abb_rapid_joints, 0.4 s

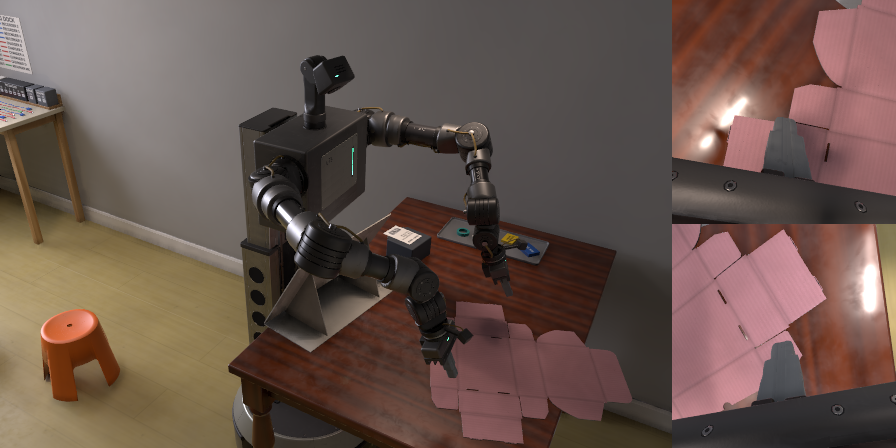R joints 100 42 -123 94 -44 -7 -40, 625 -317 134, 36 12 -92, 4 -99 -12, 0. L joints 96 3 -126 79 -60 -12 9, 645 118 108, 40 16 -90, 36 -93 0, 0. Torso joints 741. Base. Camera 921 -1431 1184, -42 76 -50, 87 49 1
T_ROB_R: MoveAbsJ [99.8,42.0,-123.0,94.2,-44.3,-6.8,-39.9], vmax, fine, tool0;
T_ROB_R: g_MoveTo 0.0;
T_ROB_L: MoveAbsJ [96.4,2.6,-125.7,78.6,-60.2,-12.0,9.1], vmax, fine, tool0;
T_ROB_L: g_MoveTo 0.0;
Set_torso [741.1];
Set_base [0.0,0.0,0.0];

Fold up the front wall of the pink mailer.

T_ROB_R: MoveAbsJ [94.2,43.3,-120.7,91.7,-40.0,-9.0,-62.0], vmax, fine, tool0;
T_ROB_R: g_MoveTo 0.5;
T_ROB_L: MoveAbsJ [95.5,2.4,-126.1,77.9,-59.7,-12.4,8.9], vmax, fine, tool0;
T_ROB_L: g_MoveTo 0.2;
Set_torso [750.1];
